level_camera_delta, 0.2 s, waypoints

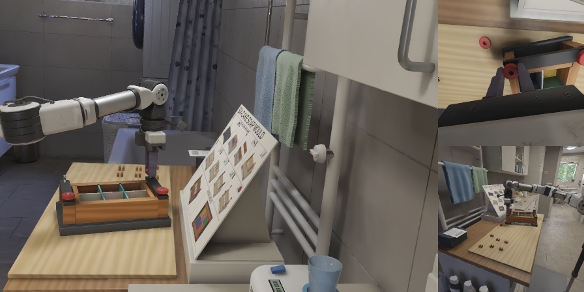R -165 432 1344, 0 100 0, 40 0 -92, 27. Camera 552, 2 25 97, 100 -7 0

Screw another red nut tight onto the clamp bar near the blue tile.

R500504500500500500473
